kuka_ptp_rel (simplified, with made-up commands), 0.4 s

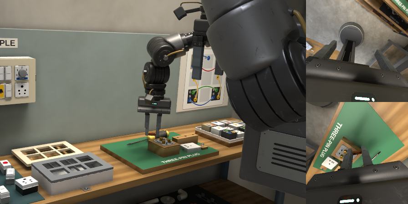R joints 104 24 -126 78 -62 18 19, 612 -278 959, 0 0 -100, 82 57 0, 25. L joints 147 -4 -101 113 -47 45 -140, 313 -47 1228, 0 0 -100, 0 -100 0, 110. Torso joints 782. Camera -69 762 1344, 54 -81 -22, -82 -56 7

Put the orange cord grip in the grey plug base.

R: PTP_REL {A1 0.91, A2 8.47, A3 1.84, A4 11.13, A5 -1.38, A6 -5.58, A7 -30.44}
R: GRIP(22.1)
L: PTP_REL {A1 0.02, A2 0.28, A3 -0.07, A4 0.10, A5 0.00, A6 0.05, A7 -0.16}
SET_torso({t1 -0.9})
